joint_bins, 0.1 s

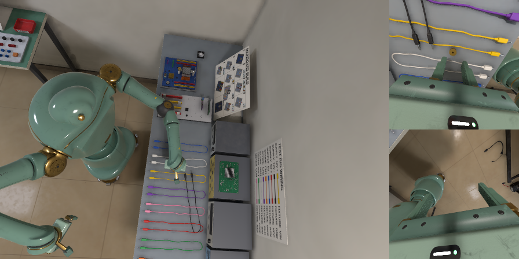R joints 38 143 -29 124 158 -84 25, 300 -458 276, 0 0 -100, 0 -100 0, 110. L joints 91 4 -79 64 113 -116 24, 584 11 74, 0 2 -100, -95 -30 -1, 36. Torso joints 232. Base. Camera 602 -193 1371, -1 34 -94, 90 42 14

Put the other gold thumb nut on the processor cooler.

128 128 128 128 128 128 128 255 126 125 127 123 125 131 127 83 128 128 128 128
